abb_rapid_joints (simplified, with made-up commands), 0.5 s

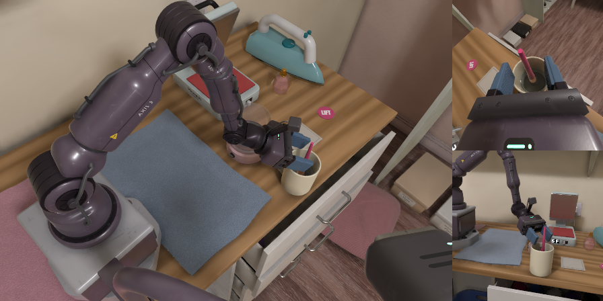R joints 12 49 -1 117 -137 55 -10, 444 -202 135, 59 -70 -41, -77 -64 -1, 56. Camera -37 -370 792, 45 38 -81, 68 -73 3
MoveAbsJ [11.9,48.7,-0.6,116.8,-137.4,54.6,-9.8], v10, fine, tool0;
g_MoveTo 56.0;

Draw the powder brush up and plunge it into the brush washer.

g_MoveTo 1.3;
